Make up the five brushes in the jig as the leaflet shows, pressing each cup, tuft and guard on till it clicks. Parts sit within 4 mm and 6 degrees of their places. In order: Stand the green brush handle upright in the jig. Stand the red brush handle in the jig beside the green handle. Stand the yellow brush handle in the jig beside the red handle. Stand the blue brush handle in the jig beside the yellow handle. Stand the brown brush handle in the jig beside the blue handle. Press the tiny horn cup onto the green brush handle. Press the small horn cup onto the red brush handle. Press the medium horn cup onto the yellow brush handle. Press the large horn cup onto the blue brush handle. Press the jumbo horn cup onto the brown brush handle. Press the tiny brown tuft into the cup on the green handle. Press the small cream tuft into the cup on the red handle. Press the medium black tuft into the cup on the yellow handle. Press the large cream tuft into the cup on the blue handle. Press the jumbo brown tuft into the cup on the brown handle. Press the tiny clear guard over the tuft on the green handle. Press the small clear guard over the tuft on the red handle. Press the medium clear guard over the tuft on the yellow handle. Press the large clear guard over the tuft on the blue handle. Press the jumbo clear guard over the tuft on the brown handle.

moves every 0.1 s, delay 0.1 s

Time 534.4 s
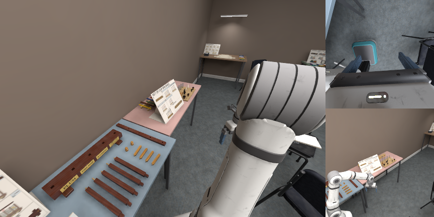C535 R590628361501600501598499522110e546526293

hold
R500497500
R500491500e500491500
R500482500e500482500
R500475500e500476499
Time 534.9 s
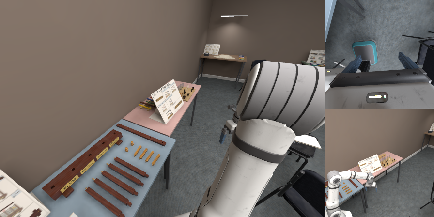C535 R590628361501600501598499522110e545527292

R500472500e499476498
R500473500e499477499
R500476500e500477500
R500482500e501478502
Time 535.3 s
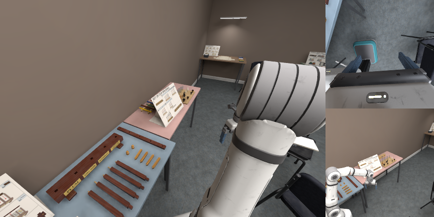C535 R590626361501600501598499522110e545525292

R500490500e502483503
hold
hold
hold
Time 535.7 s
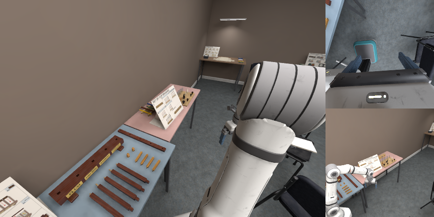C535 R590629361501600501598499522110e546526293

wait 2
B500500499
B500500492
B500500480
B500500464
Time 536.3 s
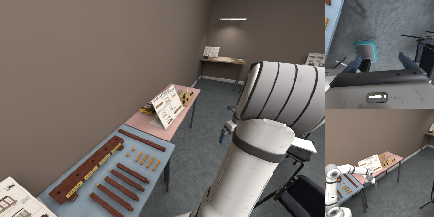C535 R590628361501600501598499522110e546526293

R501500499 B500500448
B500500432
R501500499 B500499417
R501499499 B501499404
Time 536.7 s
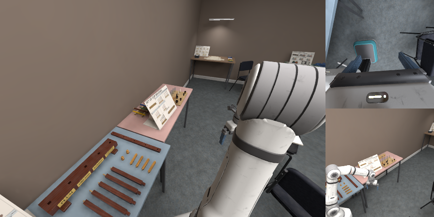C535 R590628361501600501598499522110e546526293

B501498394
B500499387
R500499498 B500498382
R501500500500501500500 B501496381
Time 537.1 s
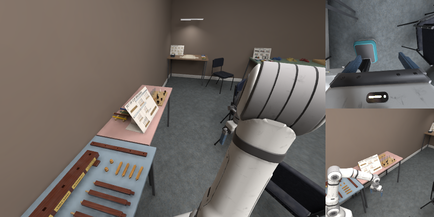C535 R590628361501600501598499522110e546526293

B500497384
B500497391
B502494402
B501494414
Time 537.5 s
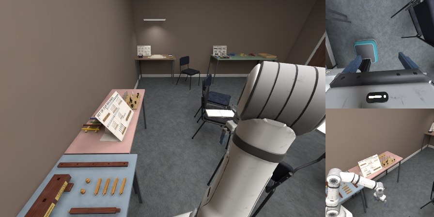C535 R591628361501600501598499521110e547526294

B497498427
B497495440
R500500500 B499492458
R501503505 B499493473
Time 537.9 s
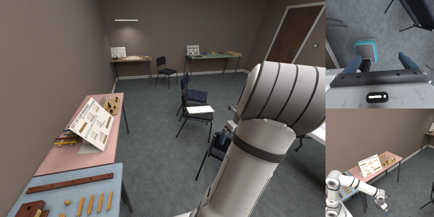C535 R591627361501600501598499521110e547525294

R497499499500499500500
R498498498 B502493492
R500501502 B505493494
B509493498
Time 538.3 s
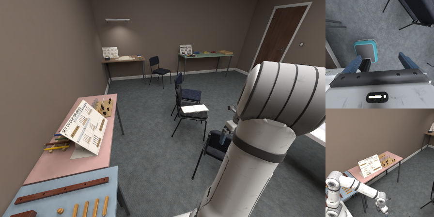C535 R590628361500600501598499522110e546526293

B512493501
B515493504
B517494507
B520494508
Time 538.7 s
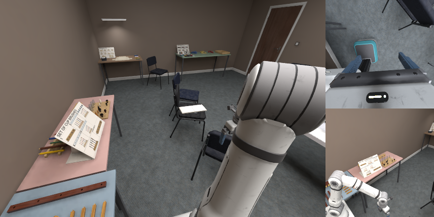C535 R590628361500600501598500522110e545526294

B524494508
B527494509
B529495511
B531495513
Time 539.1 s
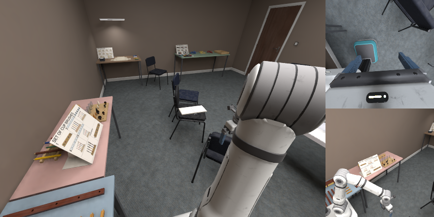C535 R590628361500600501598500522110e545526293

B534495514
B537496514
B540496515
R500500500 B542497515
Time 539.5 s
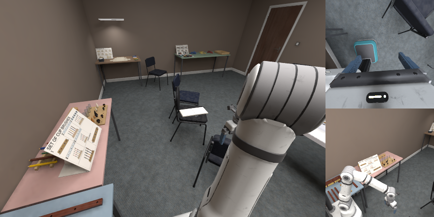C535 R590628361500600501598499522110e545526295

B544497515
B545498515
B547498515
B550499515
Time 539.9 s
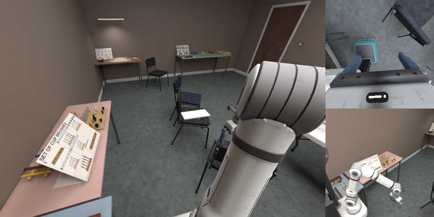C535 R590628361500600501598499522110e546526293

B552499515
B553500515
B554500515
B556501515
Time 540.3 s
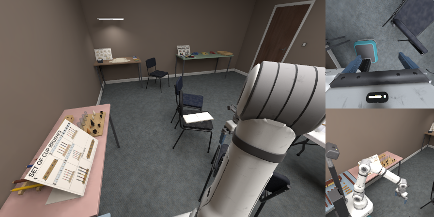C535 R590628361500600501598499522110e546526293

B557502515
B558502514
B559503512
B560503511
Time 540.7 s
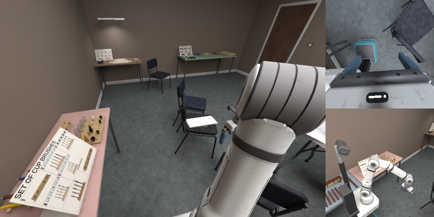C535 R590628361500600501598499522110e545526296

B560503509
B561503507
B562504505
B562504502
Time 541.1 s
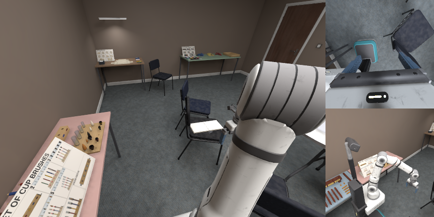C535 R590628361500600501598499522110e545526296

B562503499
B562503497
B561503496
B561503495
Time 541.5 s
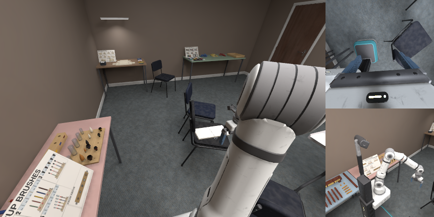C535 R590628361500600501598499522110e545526296

B561502494
B561502493
B559502493
B558502493
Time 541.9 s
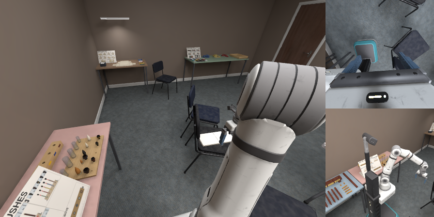C535 R590628361500600501598499522110e546526293

B558501493
B557501492
B555501492
B553501492
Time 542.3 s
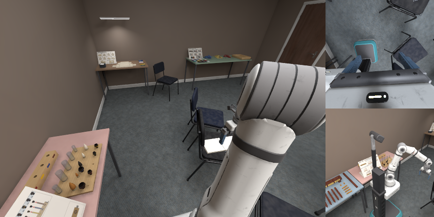C535 R590628361500600501598499522110e546526293

B552500492
B551500492
B549500492
B547499492
